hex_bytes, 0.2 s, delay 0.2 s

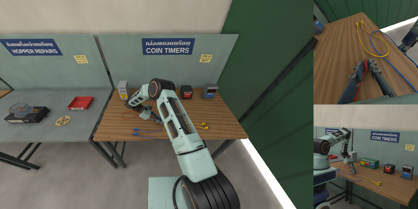R 32 684 508, 76 64 -7, -9 0 -100, 22. Base. Camera 707, 0 70 71, 100 0 0

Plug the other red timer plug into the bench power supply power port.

8037FD805800800800FF4800800800
